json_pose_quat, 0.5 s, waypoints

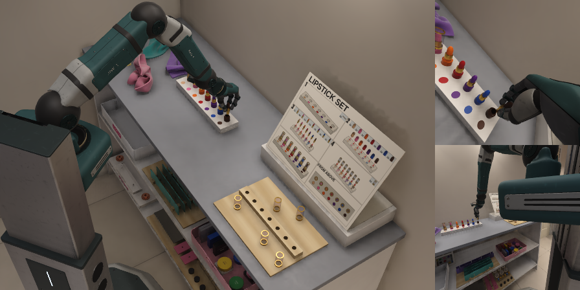R 615 -283 95, 2 -1 -100, 88 -48 3, 8, tips 16 36 124, 24 57 125, 7 60 125. Base. Camera -798 -753 1401, 66 24 -71, 35 -94 1
{"arm": {"position": [0.615, -0.283, 0.095], "rotation": [0.012, 0.859, 0.512, 0.007], "gripper": 0.008, "thumb": [0.016, 0.036, 0.124], "index": [0.024, 0.057, 0.125], "middle": [0.007, 0.060, 0.125]}, "base": [0.000, 0.000, 0.000]}

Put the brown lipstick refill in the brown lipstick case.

{"arm": {"position": [0.619, -0.281, 0.089], "rotation": [0.016, 0.857, 0.514, 0.010], "gripper": 0.000, "thumb": [0.017, 0.047, 0.120], "index": [0.023, 0.052, 0.123], "middle": [0.006, 0.054, 0.122]}}
